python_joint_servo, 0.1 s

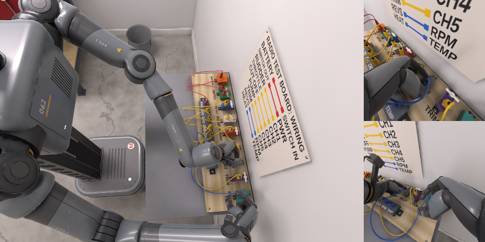R joints 27 29 8 81 64 -84 8, 633 -291 118, -20 60 -77, 98 17 -12, 10, tips 17 28 124, 25 65 125, 6 44 75, -13 40 67. L joints 75 -5 -94 45 45 -67 166, 682 -151 43, 45 -43 -79, -39 -88 26, 10, tips 17 -28 123, 25 -65 125, 6 -43 73, -13 -41 66. Torso joints 716. Base. Camera 418 -299 850, 7 38 -92, 100 -7 5
right.servo_j([0.472, 0.514, 0.139, 1.418, 1.110, -1.460, 0.131])
right.gripper.move(0.010)
right.move_thumb(0.017, 0.028, 0.124)
right.move_index(0.025, 0.065, 0.125)
right.move_middle(0.006, 0.044, 0.075)
right.move_ring(-0.013, 0.040, 0.067)
left.servo_j([1.317, -0.082, -1.647, 0.780, 0.778, -1.175, 2.896])
left.gripper.move(0.010)
left.move_thumb(0.017, -0.028, 0.123)
left.move_index(0.025, -0.065, 0.125)
left.move_middle(0.006, -0.043, 0.073)
left.move_ring(-0.013, -0.041, 0.066)
torso.move(0.716)
base.move(0.000, 0.000, 0.000)

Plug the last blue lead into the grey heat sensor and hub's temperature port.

right.servo_j([0.471, 0.514, 0.139, 1.417, 1.110, -1.459, 0.130])
left.servo_j([1.317, -0.083, -1.647, 0.778, 0.777, -1.175, 2.895])
left.gripper.move(0.012)
left.move_thumb(0.019, -0.026, 0.123)
left.move_middle(0.006, -0.044, 0.075)
